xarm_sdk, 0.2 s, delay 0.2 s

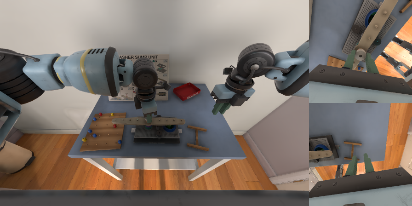R 447 -261 162, 0 0 -100, 11 -99 0, 21. L 447 29 124, 0 0 -100, -96 -27 0, 31. Base. Head 0 46. Camera 178 1 488, 69 0 -72, 0 -100 0
right.set_servo_cartesian([447.0, -261.4, 162.4, -180.0, 0.1, 6.3])
right.set_gripper_position(159)
left.set_servo_cartesian([447.2, 29.0, 123.9, 179.9, -0.1, -74.6])
left.set_gripper_position(242)
base.move(0.0, 0.0, 0.0)
head.move(0.0, 46.0)

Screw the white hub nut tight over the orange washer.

right.set_servo_cartesian([446.9, -262.1, 162.1, -179.9, 0.1, 6.3])
left.set_servo_cartesian([447.3, 27.1, 124.9, 180.4, -0.1, -97.2])
left.set_gripper_position(203)
base.move(0.0, -0.1, 0.0)
head.move(0.0, 45.9)
